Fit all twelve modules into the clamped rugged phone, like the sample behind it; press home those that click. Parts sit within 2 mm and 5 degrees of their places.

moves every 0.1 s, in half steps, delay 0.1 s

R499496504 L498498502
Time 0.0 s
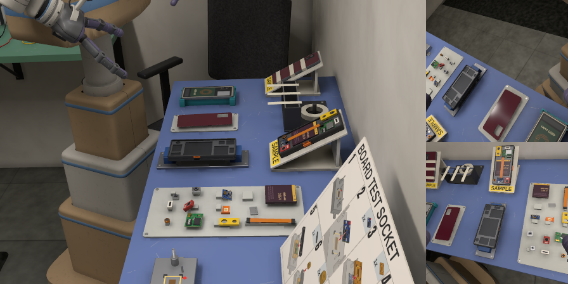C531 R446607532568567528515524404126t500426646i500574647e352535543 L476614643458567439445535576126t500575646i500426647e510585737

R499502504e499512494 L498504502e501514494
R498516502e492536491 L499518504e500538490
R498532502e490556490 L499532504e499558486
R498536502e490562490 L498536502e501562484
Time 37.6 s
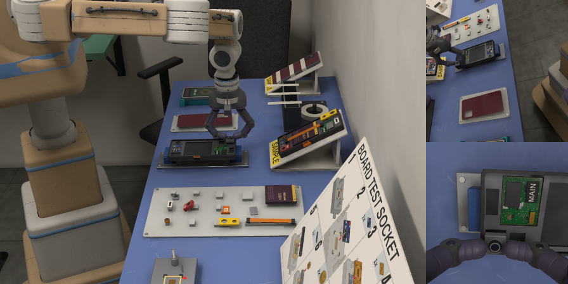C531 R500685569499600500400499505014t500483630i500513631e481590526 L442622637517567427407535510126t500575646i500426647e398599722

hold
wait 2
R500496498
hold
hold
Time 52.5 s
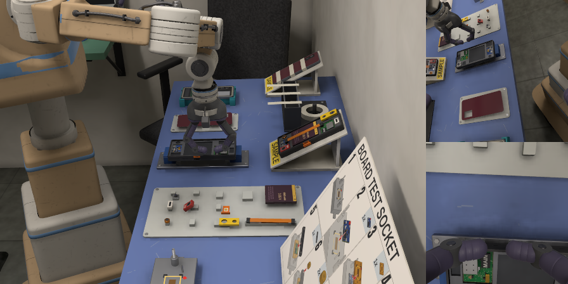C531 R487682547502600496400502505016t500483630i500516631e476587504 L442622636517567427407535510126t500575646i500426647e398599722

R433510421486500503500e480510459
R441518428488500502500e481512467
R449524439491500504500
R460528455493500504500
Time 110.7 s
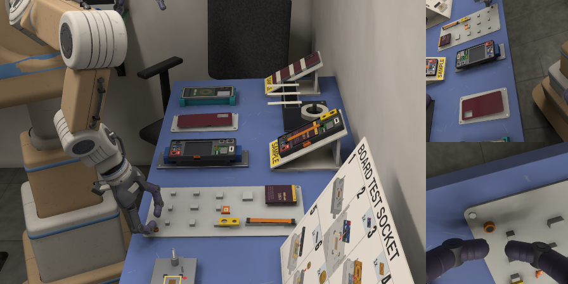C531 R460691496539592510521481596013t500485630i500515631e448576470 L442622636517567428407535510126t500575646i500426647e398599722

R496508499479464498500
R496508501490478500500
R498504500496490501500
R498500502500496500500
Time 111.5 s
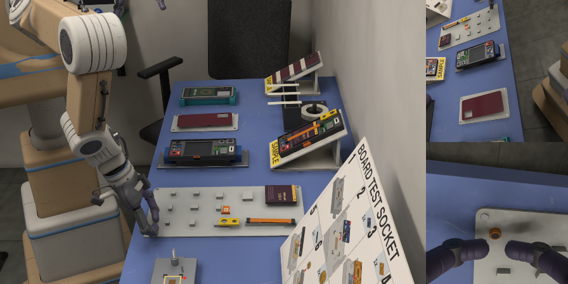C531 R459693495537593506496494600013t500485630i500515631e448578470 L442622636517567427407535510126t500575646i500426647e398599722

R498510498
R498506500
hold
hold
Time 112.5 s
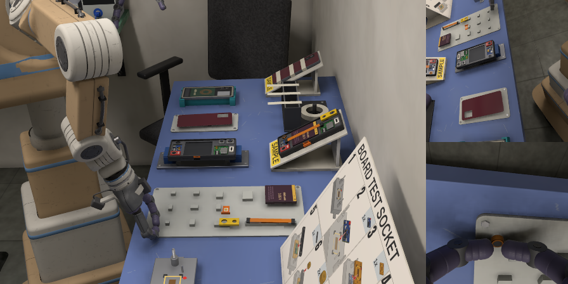C531 R459696495537593507496494600006t500489631i500512631e446580468 L442622636517567428407535510126t500575646i500426647e398599722

Rt500502497i500494496
Rt500504496i500491494
R498498500i500492495
Ri500491495e489500494
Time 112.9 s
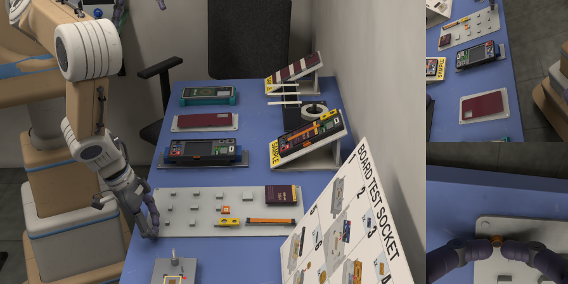C531 R459696495537593507497494600006t500488630i500511631e446580468 L442622636517567428407535510126t500575646i500426647e398599722

Rt500505497e477500488
hold
Re480500490
hold
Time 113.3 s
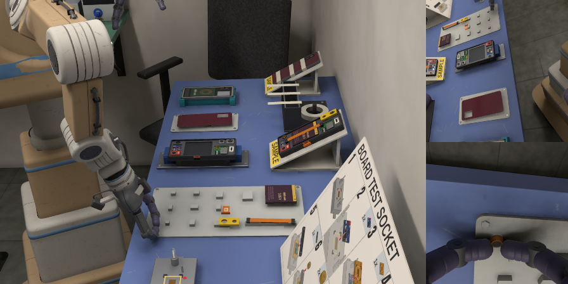C531 R459696495537593507496494600006t500488630i500511631e443580467 L442622636517567428407535510126t500575646i500426647e398599722

Re480504490 Le502500500
Re478502490
hold
Re485504495
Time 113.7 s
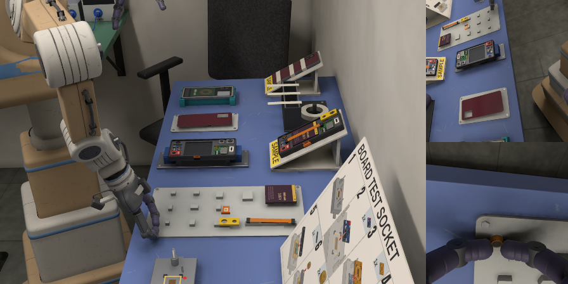C531 R459696495537593507497494600006t500488630i500511631e439580465 L442622636517567428407535510126t500575646i500426647e398599722

hold
R498496500e484500493
R498486500e485492495
R499474504e496480501
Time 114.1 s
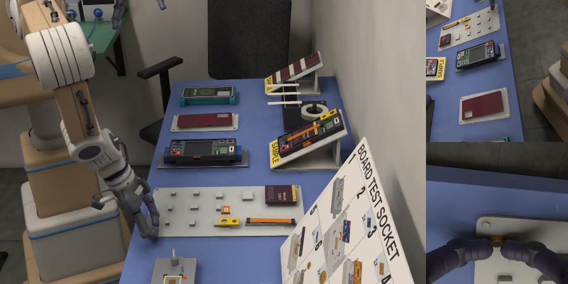C531 R459695495537593507496494600006t500488630i500511631e436580463 L442622636517567427407535510126t500575646i500426647e398599722

R496466513496492501500e500468502
R500462529496482503500
R504464552497472505500
R504470573495462507500
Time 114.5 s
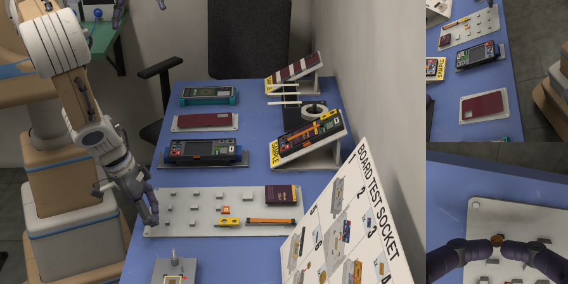C531 R460689500535593508488496599006t500488630i500511631e435575464 L442622636517567428407535510126t500575646i500426647e398599722

R506476591495450507500
R507478607496442509500
R507482617498436509500
R509486618497432507500
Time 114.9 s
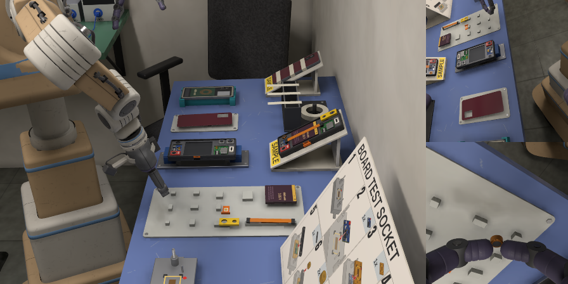C531 R461684520526595517453497588006t500488630i500511631e437579464 L442622636517567428407535510126t500575646i500426647e398599722

R510490620499430504500e552652547
R511492618500432502500e567630572
R509496617504434501500e574588583
R508500611506438501500e572554584
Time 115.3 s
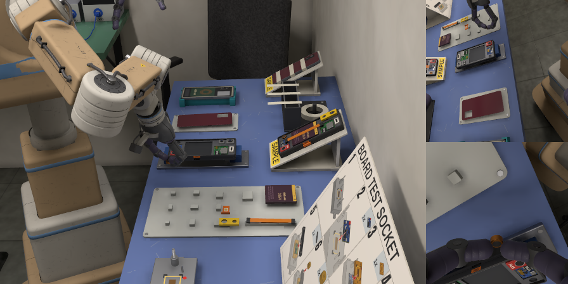C531 R464683546512595528416495554006t500488630i500511631e447606473 L442622636517567428407535510126t500575646i500426647e398599722

R506502601506444499500e566528577
R505502587507452496500e552514565
R504504571507460496500e537510552
R503508555507470496500e524510538
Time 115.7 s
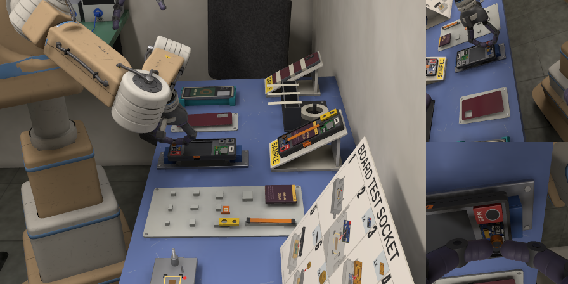C531 R466684567501594535402494518006t500488630i500511631e460614488 L442622636517567428407535510126t500575646i500426647e398599722

R501508535505480497500
R500508518504490499500
R500502508502496500500
hold
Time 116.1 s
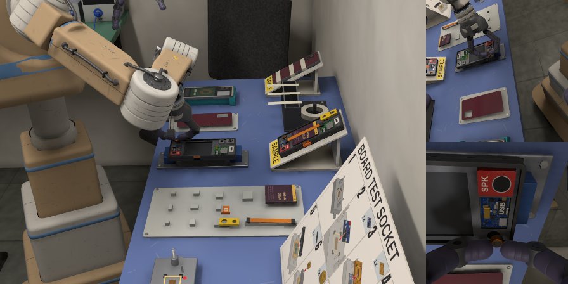C531 R466686573497593538400495504006t500488630i500511631e464616494 L442622636517567427407535510126t500575646i500426647e398599722

R498498500
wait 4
R498498498
hold
hold
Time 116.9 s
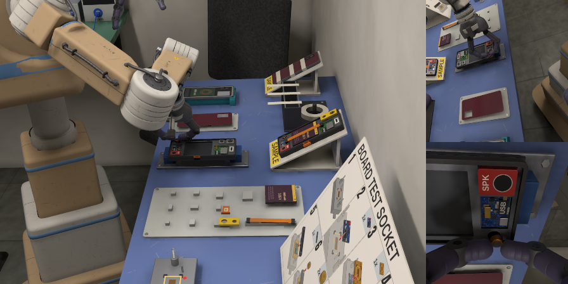C531 R466686573497593538400495504006t500488630i500511631e463616494 L442622636517567427407535510126t500575646i500426647e398599722

hold
R500498500
R502500500
R502500500
R500500500
R498500500
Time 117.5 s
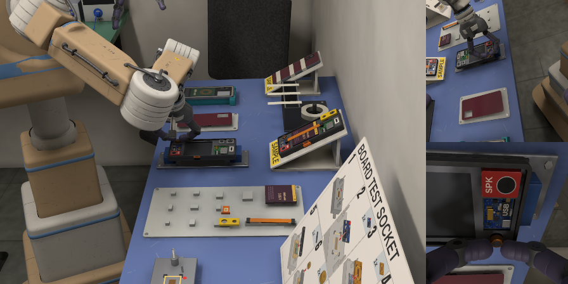C531 R467686573497593538400495504006t500488630i500511631e463617494 L442622636517567427407535510126t500575646i500426647e398599722

hold
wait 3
R498498500
R498500500
hold
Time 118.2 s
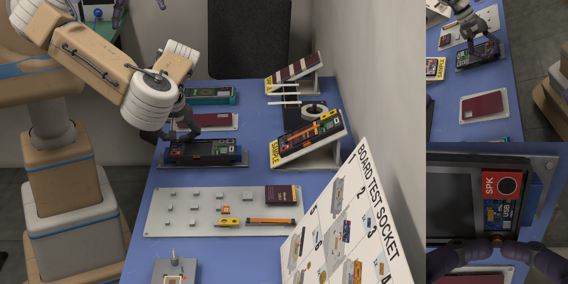C531 R467687573497593538400495504006t500488630i500511631e463617494 L442622636517567427407535510126t500575646i500426647e398599722

R498500500
R498500500
hold
hold
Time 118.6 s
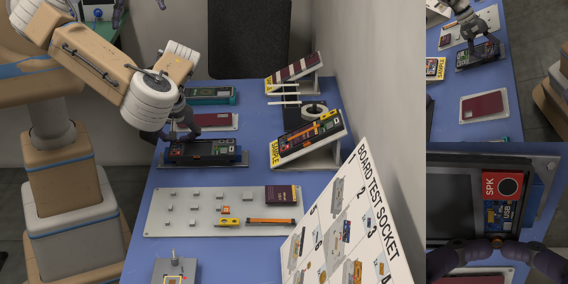C531 R467687574497593538400495504006t500488630i500511631e463617495 L442622636517567427407535510126t500575646i500426647e398599722

Rt500502499i500495497
Rt500500499i500499500
Rt500498500i500502500
Rt500497500i500504500
hold
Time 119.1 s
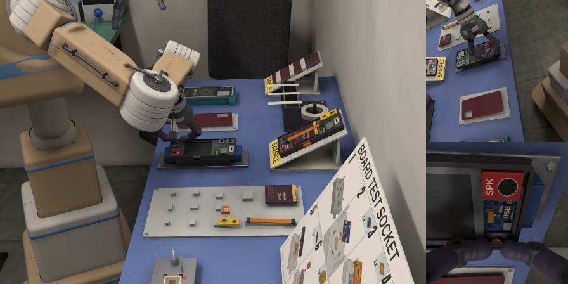C531 R467687574497593538400495504007t500487630i500511630e463617495 L442622636517567427407535510126t500575646i500426647e398599722

hold
Rt500499500
Ri500502501
R498494498
R498488498i500502501
R496472501
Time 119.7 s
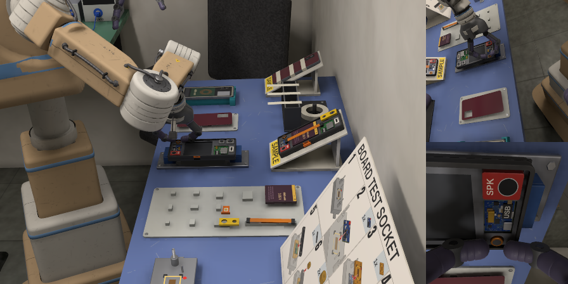C531 R467687573497593538400495504012t500485630i500513630e463617494 L442622636517567427407535510126t500575646i500426647e398599722

R498454500
R498454500e517470505
R498474500i500499500
hold
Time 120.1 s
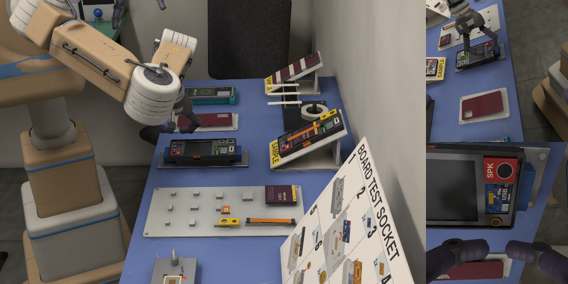C531 R467680573497592538400495504013t500485630i500515631e465613495 L442622636517567427407535510126t500575646i500426647e398599722

hold
hold
Rt500498503i500502502
Rt500486512i500515511
Rt500465518i500536518
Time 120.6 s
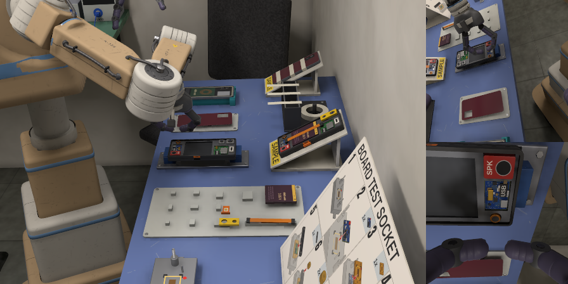C531 R467679573497593538400495504015t500484632i500515632e466612495 L442622636517567427407535510126t500575646i500426647e398599722

Rt500452514i500549514
Rt500459505i500545505
Rt500473498i500529498
hold
